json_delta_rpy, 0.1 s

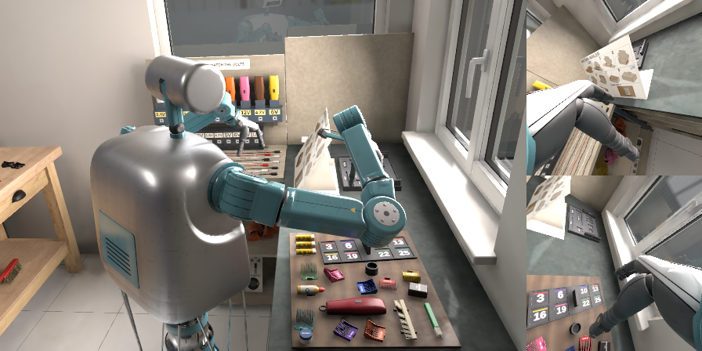R 497 -264 318, 0 0 -100, 100 0 0, 96, tips 15 -12 123, 21 106 124, 4 106 125. L 514 239 267, 0 0 -100, -100 0 0, 96, tips 15 12 123, 21 -106 124, 4 -106 125. Base. Camera -485 -880 878, 62 65 -44, 71 -70 -5

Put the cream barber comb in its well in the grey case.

{"right": {"index": {"index_x": -1.0, "index_y": 0.0, "index_z": 0.0}, "middle": {"middle_x": 0.0, "middle_y": -10.0, "middle_z": 0.0}}, "base": {"forward": 0.3, "left": 0.2, "turn_left": 0.0}}
